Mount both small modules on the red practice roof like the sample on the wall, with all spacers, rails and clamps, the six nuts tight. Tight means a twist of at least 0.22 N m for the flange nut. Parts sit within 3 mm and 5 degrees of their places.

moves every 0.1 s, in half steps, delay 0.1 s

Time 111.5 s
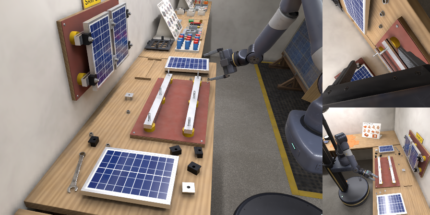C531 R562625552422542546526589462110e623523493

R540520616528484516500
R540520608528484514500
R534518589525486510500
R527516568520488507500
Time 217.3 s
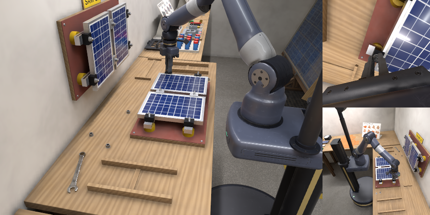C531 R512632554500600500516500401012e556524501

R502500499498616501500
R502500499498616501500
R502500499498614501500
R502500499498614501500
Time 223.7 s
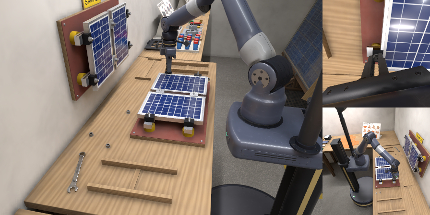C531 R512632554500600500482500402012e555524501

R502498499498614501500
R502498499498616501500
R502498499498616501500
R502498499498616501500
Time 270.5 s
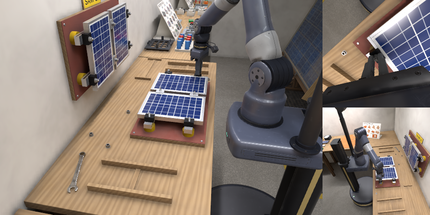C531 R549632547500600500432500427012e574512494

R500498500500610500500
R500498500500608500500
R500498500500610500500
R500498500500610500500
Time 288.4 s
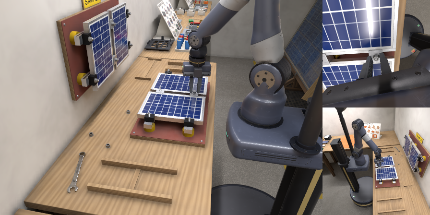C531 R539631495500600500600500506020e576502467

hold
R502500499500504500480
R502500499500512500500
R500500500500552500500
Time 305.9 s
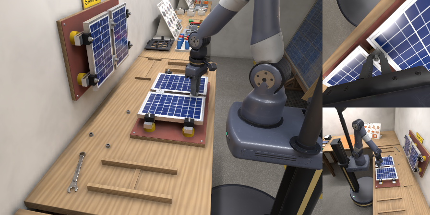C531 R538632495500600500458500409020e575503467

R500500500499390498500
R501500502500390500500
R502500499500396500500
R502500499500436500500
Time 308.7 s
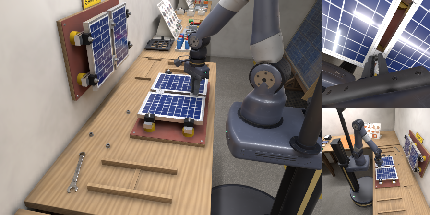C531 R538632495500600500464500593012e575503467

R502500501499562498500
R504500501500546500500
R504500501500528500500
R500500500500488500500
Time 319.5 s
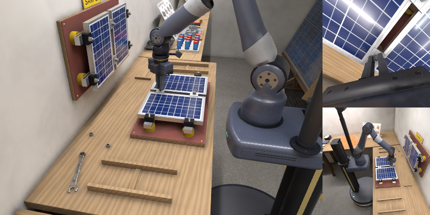C531 R502631503500600500550500413012e553512474

R500504500500614500500
R500504500500612500500
R500504500500612500500
R500504500500610500500
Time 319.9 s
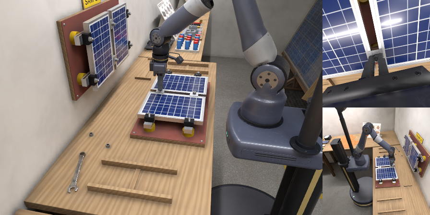C531 R502631503500600500468500405012e553512474

R500504500500612500500
R502504499498614501500
R502504499498610501500
R502504499500612500500
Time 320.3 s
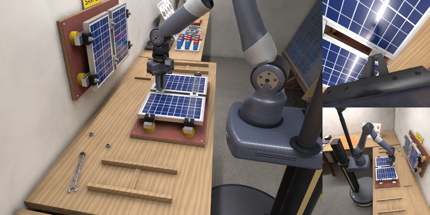C531 R502631503500600500409500460012e553512475

R502504499500614500500
R502504499500614500500
R502504499500610500500
R500504500500612500500
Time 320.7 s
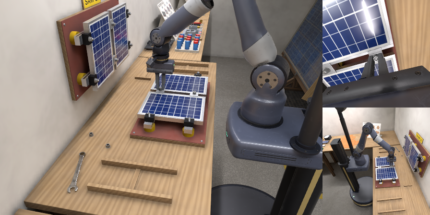C531 R502631503500600500409500541012e553512474

R499504498500612500500
R499504498500612500500
R499504498498612501500
R500504500498612501500
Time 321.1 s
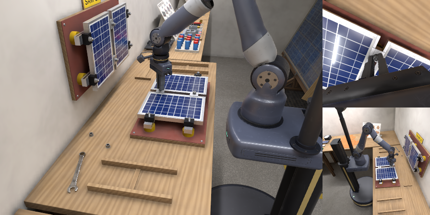C531 R502631503501600500469500595012e553512475

R500504500500606500500
R500504500500566500500
hold
R500504500500504500500
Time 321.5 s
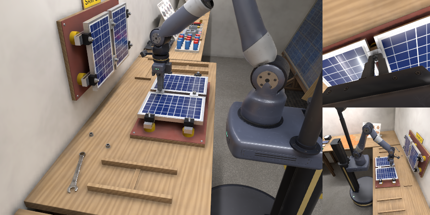C531 R502632503500600500528500596012e553512475

hold
hold
R500500500
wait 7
R500500500500500500510
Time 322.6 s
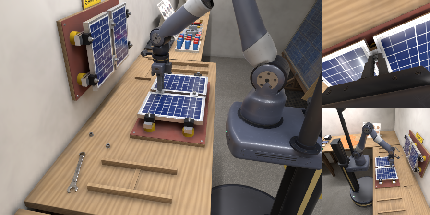C531 R502632503501600500529500596012e553512475

R500502500500498500508
R502502499500488500500
R502500499500450500500
R502498499500408500500
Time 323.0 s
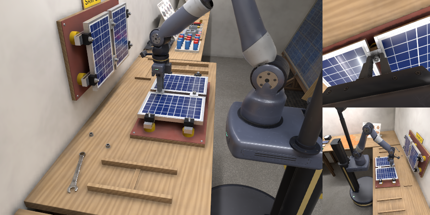C531 R502632503501600500512500599020e553512475

R500496500500390500500
R502496499500386500500
R502498501498384501500
R502500501498384501500
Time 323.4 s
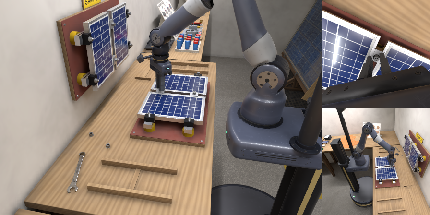C531 R502631503501600499426501567020e553512475

R500500500501384502500
R500500500501386502500
R502498499500384500500
R502498501500384500500
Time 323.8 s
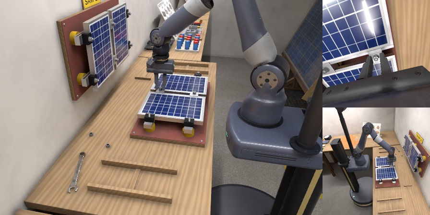C531 R502632503500600500400500498020e553512475

R500498500500384500500
R500500500500384500500
R502500499500386500500
R502500499500384500500
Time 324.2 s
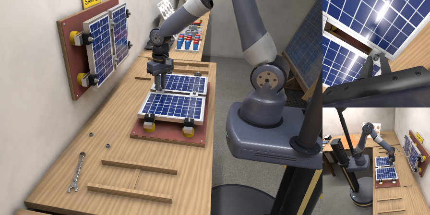C531 R501632503500600499437500422020e553512475

R502500499500384500500
R502500499500384500500
R502498499501384502500
R500498500501386502500
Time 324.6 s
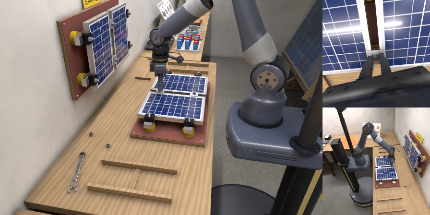C531 R502632503500600500519500402020e553512475

R501498502500384500500
R500500500500386500500
R502500499500388500500
R502500499500388500500
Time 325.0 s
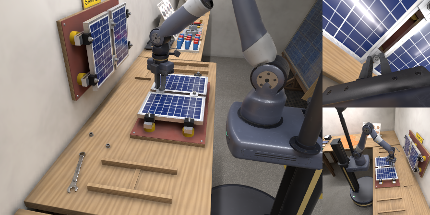C531 R501632503500600499587499451020e553512475

R502498499500384500500
R502498499501392502500
R502500499501434502500
R502500501500476500500
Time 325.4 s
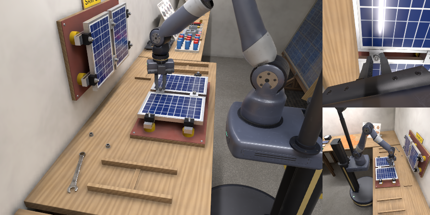C531 R502632502500600500598500522020e553512475

R501498502500496500500
R500498500
hold
hold
hold
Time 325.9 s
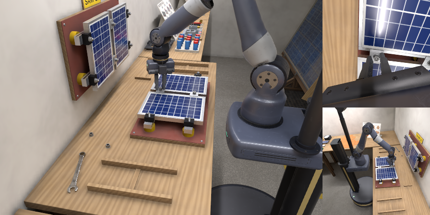C531 R501631503500600500597500523020e553512475

R502500499500502500480
R502500499500512500500
R502500501500552500500
R500498500500594500500
R501498502500612500500
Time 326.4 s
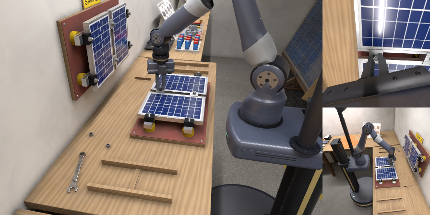C531 R502632503500600499599500485012e553512475

R501498502500614500500
R501498502500614500500
R500498500500614500500
R500498500500616500500
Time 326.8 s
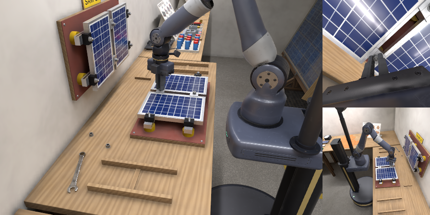C531 R502632503500600500562500422012e553512475

R502498499500618500500
R502498499500616500500
R502498499500614500500
R502498499500614500500
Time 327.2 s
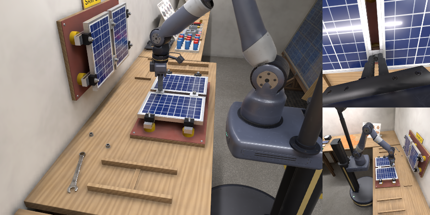C531 R502632503500600500479500402012e553512474

R502498499498616501500
R502498499498614501500
R502498499500616500500
R502498499500616500500
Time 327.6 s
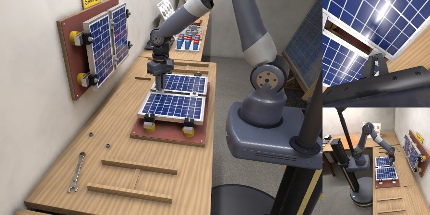C531 R502632503500600500412500453012e553512475

R502498499498616501500
R500498500498616501500
R499498498500616500500
R499498498500616500500
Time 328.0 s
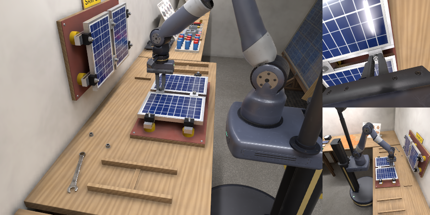C531 R502632503500600500407500537012e553512475

R499498498498616501500
R500498500500616500500
R500498500500616500500
R500498500500616500500
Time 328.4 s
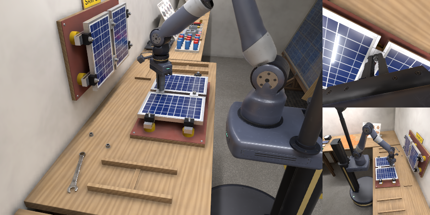C531 R502632503501600500468500595012e553512475

R500498500500608500500
R500498500500566500500
R500498500500524500500
hold
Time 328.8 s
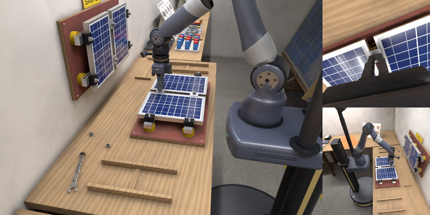C531 R502632503501600500531500595012e553512475

hold
R500498500500496500510
R500498500501488502508
R500498500500448500500
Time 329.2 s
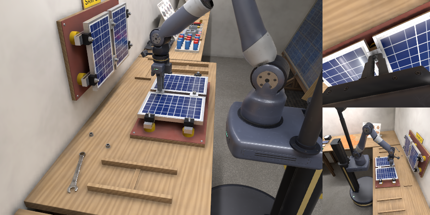C531 R502632503500600500529500596019e553512475

R502500499500406500500
R502500499500386500500
R502500499500384500500
R500500500500386500500
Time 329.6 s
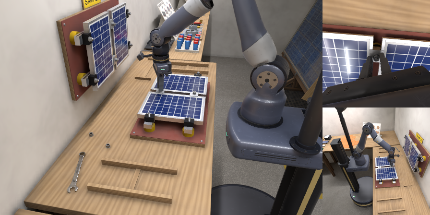C531 R502632503500600500461500592020e553512475

R500500500500386500500
R502498501500388500500
R502498501500386500500
R502498499500386500500
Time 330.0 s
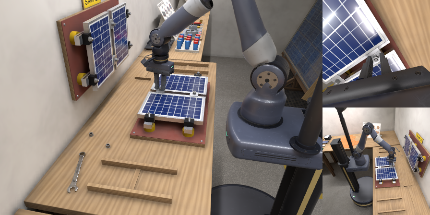C531 R502632503500600500405500531020e553512475

R502500499500386500500
R502500499500384500500
R502500499500384500500
R500498500500384500500
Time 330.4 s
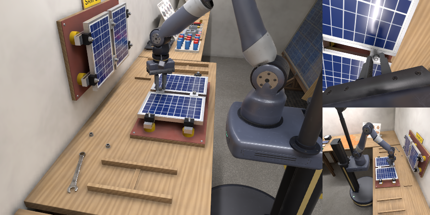C531 R502632503500600500421500438020e553512475

R500498500500384500500
R502498499500384500500
R502500499500384500500
R501500502500384500500
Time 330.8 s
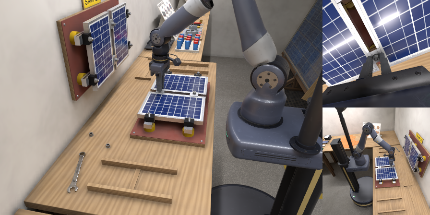C531 R502632502500600500497500400020e553512475

R501500502500386500500
R502498499500386500500
R502498499500388500500
R502498499500386500500
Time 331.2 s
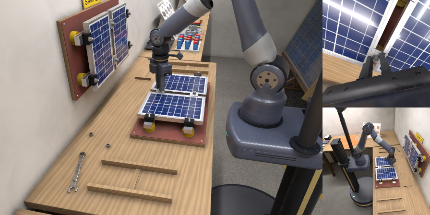C531 R502632503500600500567499425020e553512475

R502500499500386500500
R502500499500384500500
R502500499500392500500
R500498500501434502500
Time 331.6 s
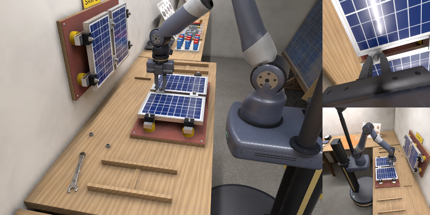C531 R502632503501600500600499502020e553512475

R500498500501476502500
hold
hold
R502500499500504500480
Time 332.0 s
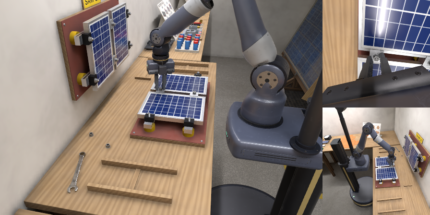C531 R501632503500600500598500522020e553512475

R502500499500514500500
R502498499500552500500
R500498500500592500500
R500498500500610500500
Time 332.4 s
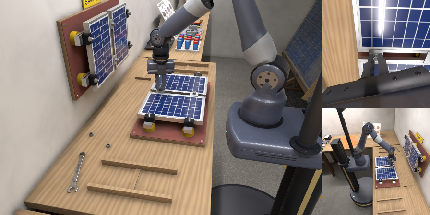C531 R502632503500600500600500495012e553512475

R500498500500616500500
R500498500500616500500
R500498500500616500500
R500498500500614500500
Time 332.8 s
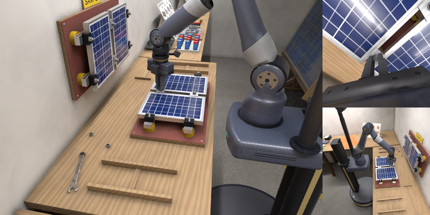C531 R502632503501600500561500421012e553512475

R502498499500616500500
R502498499500616500500
R502498499500614500500
R502498499500614500500
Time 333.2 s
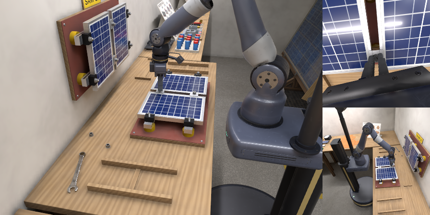C531 R502632503501600500478500403012e553512475

R502498499500614500500
R502498499500616500500
R502498499500616500500
R500498500500614500500
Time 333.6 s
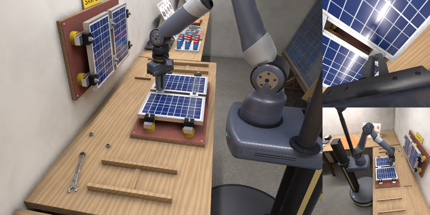C531 R502632503501600500411501454012e553513475

R500498500500614500500
R500498500500614500500
R500498500500614500500
R500498500500614500500
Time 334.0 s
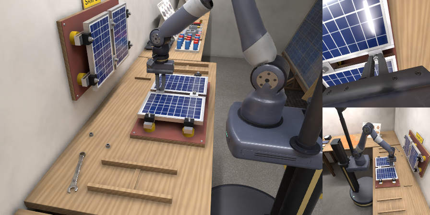C531 R502632503501600499413501548012e553513475

R500498500500612500500
R500498500500614500500
R500498500500616500500
R500498500500616500500
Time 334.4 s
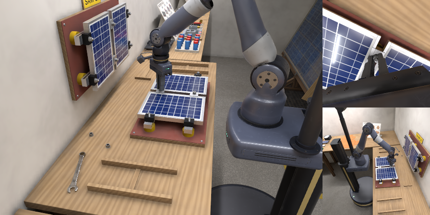C531 R502632503501600499469501595012e553513475

R500498500500606500500
R500498500502568499500
R500498500502524499500
hold
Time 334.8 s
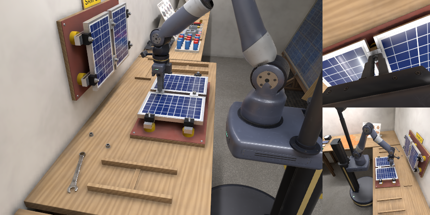C531 R502632503501600500530500595012e553513475

hold
R500498500500496500510
R500498500500488500508
R500498500500448500500
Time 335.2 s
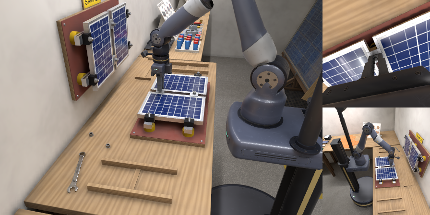C531 R501632503500600500527500596020e553512475

R502500499500406500500
R502500499500390500500
R502500499500386500500
R502500499500386500500
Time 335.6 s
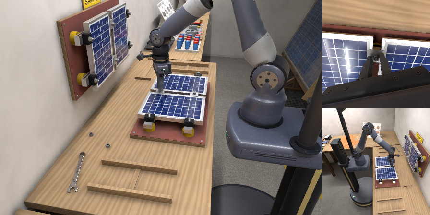C531 R501632503501600500462500593020e553513475

R502500499500384500500
R502498499500386500500
R502498501500386500500
R501500502498386501500
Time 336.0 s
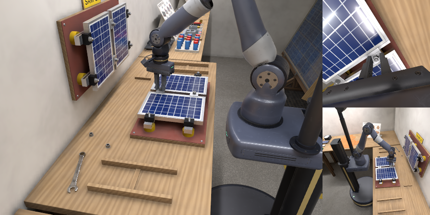C531 R502632502501600500405501531020e553512475

R500500500498386501500
R502498499501388502500
R502498499501384502500
R502500499500386500500
